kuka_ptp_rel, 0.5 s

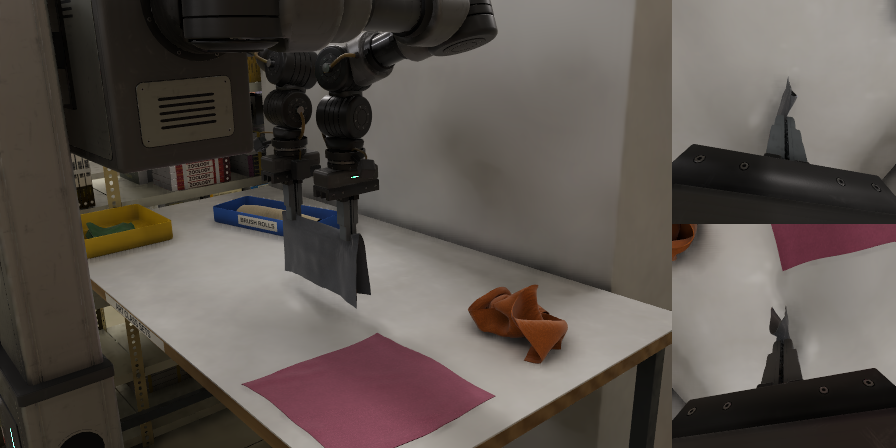R joints 88 -1 -110 103 -71 -6 105, 409 -7 155, 0 0 -100, -100 2 0, 2. L joints 89 24 -113 119 -70 -12 92, 414 172 154, 0 0 -100, 100 -2 0, 2. Torso joints 859. Base. Camera -288 -893 514, 58 76 -29, 79 -61 -4

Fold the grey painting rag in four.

R: PTP_REL {A1 2.02, A2 -3.32, A3 -3.24, A4 9.58, A5 2.58, A6 -2.41, A7 11.92}
R: GRIP(0.0)
L: PTP_REL {A1 -0.86, A2 -1.26, A3 -1.20, A4 10.35, A5 -1.78, A6 -4.92, A7 11.18}
L: GRIP(0.0)
SET_torso({t1 -5.9})
